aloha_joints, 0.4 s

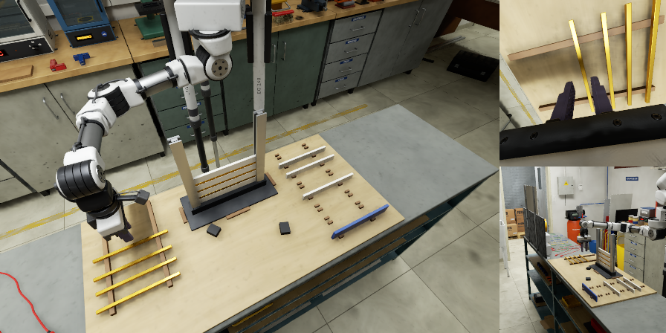R joints 58 85 -80 85 84 -100 -95, 794 -168 100, 0 0 -100, 87 50 0, 26. Torso joints 671. Base. Camera 1069 180 695, -66 -5 -75, -6 100 -2
[1.020, 1.489, -1.397, 1.478, 1.469, -1.737, -1.650, 0.24, 0.671, 0.000, 0.000, 0.000]

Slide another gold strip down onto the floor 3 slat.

[1.020, 1.447, -1.424, 1.478, 1.431, -1.706, -1.652, 0.24, 0.671, 0.000, 0.000, 0.000]
